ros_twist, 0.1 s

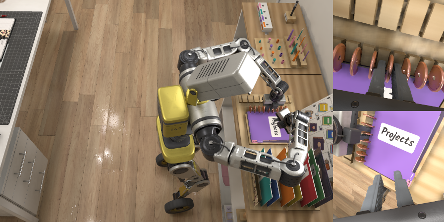R 457 -72 993, 2 41 -91, 36 -85 -38, 20. L 512 90 839, 0 0 -100, 98 -18 0, 12. Base. Camera -236 -669 2310, 11 50 -86, 98 -19 1

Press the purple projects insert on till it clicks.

right_twist: {linear: {x: -0.114, y: -0.103, z: 0.123}, angular: {x: -0.27, y: -0.39, z: 1.07}}
right_gripper: {position: 0.020}
left_twist: {linear: {x: -0.014, y: -0.081, z: 0.013}, angular: {x: 0.00, y: 0.00, z: 0.00}}
left_gripper: {position: 0.012}
cmd_vel: {linear: {x: 0.000, y: 0.000}, angular: {z: 0.00}}
